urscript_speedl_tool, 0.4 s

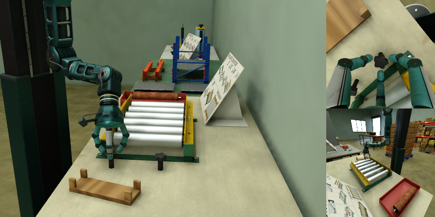R -168 488 1010, -1 100 0, -9 0 100, 46, tips 0 -31 153, 27 16 152, -27 16 152. Base. Camera 551, 0 32 95, 100 -1 0

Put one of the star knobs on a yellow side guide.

speedl(in_tool([-0.001, 0.000, 0.017, 0.00, 0.00, 0.00]), a=5)
rq_move(176)
set_thumb([0.000, 0.000, 0.000])
set_index([0.000, 0.000, 0.000])
set_middle([0.000, 0.000, 0.000])
set_base([0.000, 0.000, 0.000])
